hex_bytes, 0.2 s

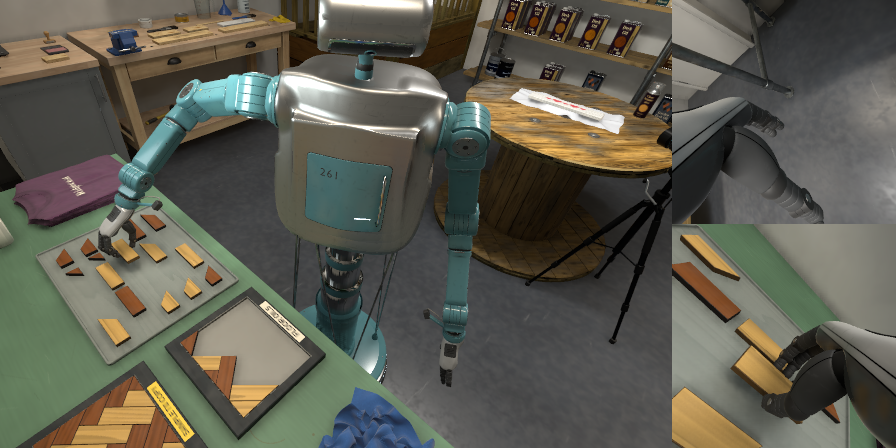R -577 825 779, -1 100 0, -66 0 -76, 32, tips 15 23 125, 24 71 125, 6 70 125. L 434 1105 602, 31 91 28, 20 -34 92, 96, tips 15 12 123, 21 -106 124, 4 -106 125. Base. Camera 1680, 4 66 75, 100 -7 0

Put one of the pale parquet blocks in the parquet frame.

A2E80677780381A70DD19800800800800800800800800800800800800800800800000800800800800800800800800800800800800
